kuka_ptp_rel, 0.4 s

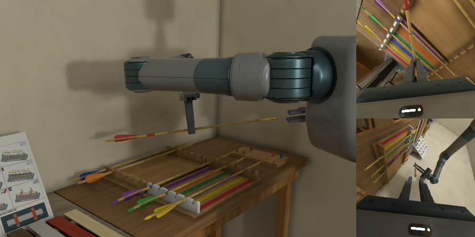R joints 11 21 11 116 100 -82 -161, 522 -162 255, 24 97 -10, -32 17 93, 24. L joints 87 39 -87 90 97 -95 -53, 620 228 210, -18 -5 -98, 95 -26 -16, 7. Torso joints 824. Base. Camera -620 803 581, 90 -38 -23, -39 -92 0

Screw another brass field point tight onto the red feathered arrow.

R: PTP_REL {A1 0.37, A2 -0.63, A3 -1.10, A4 0.28, A5 -1.27, A6 0.55, A7 0.31}
L: PTP_REL {A1 -0.02, A2 -0.16, A3 0.00, A4 -0.21, A5 -0.02, A6 0.01, A7 -0.05}
L: GRIP(0.5)
